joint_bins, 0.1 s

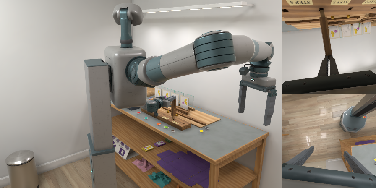R joints -13 110 15 117 -73 83 -150, 444 -500 399, 0 0 -100, 0 100 0, 128. L joints 9 46 -62 130 -62 -99 89, 495 345 214, 87 49 0, -49 87 0, 7. Torso joints 835. Base. Camera -255 -1205 774, 29 91 -30, 95 -31 -2

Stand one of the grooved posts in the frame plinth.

128 128 128 128 128 128 128 255 128 128 128 127 128 128 129 0 128 128 128 128
